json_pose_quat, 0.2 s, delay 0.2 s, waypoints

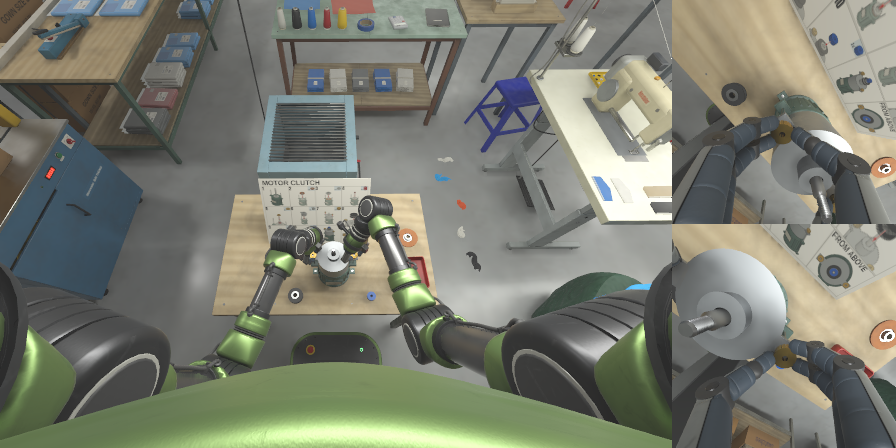R 428 -62 940, 0 -1 -100, 71 -71 0, 15, tips 0 -17 145, 12 14 147, -12 15 146. L 430 80 940, 0 0 -100, 78 -63 0, 13, tips 0 16 145, 12 -14 146, -12 -15 146. Base. Head 0 63. Camera 97 0 1824, 45 0 -89, 0 -100 0
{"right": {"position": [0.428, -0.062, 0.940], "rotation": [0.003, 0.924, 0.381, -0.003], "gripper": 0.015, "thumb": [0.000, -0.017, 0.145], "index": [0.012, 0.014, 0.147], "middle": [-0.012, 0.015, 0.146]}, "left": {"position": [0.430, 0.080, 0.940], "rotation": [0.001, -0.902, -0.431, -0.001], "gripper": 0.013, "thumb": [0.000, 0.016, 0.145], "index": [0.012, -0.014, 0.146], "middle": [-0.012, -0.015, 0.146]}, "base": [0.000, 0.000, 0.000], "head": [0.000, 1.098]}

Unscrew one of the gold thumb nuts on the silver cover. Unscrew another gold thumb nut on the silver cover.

{"right": {"position": [0.428, -0.062, 0.942], "rotation": [0.002, 0.987, 0.160, -0.001], "gripper": 0.023, "thumb": [0.000, -0.022, 0.145], "index": [0.012, 0.019, 0.147], "middle": [-0.012, 0.020, 0.147]}, "left": {"position": [0.429, 0.079, 0.942], "rotation": [0.001, -0.976, -0.218, 0.000], "gripper": 0.021, "thumb": [0.000, 0.021, 0.145], "index": [0.012, -0.018, 0.147], "middle": [-0.012, -0.019, 0.147]}}
